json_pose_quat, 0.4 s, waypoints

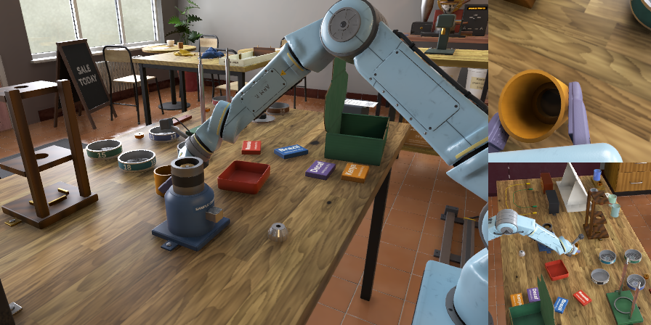R 748 -6 33, 61 44 -66, 58 -82 -1, 57. Camera 181 581 401, 48 -79 -39, -86 -52 -1
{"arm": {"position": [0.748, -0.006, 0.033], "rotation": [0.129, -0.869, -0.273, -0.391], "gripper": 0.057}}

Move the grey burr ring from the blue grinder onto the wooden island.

{"arm": {"position": [0.748, -0.006, 0.032], "rotation": [0.129, -0.870, -0.273, -0.390], "gripper": 0.072}}
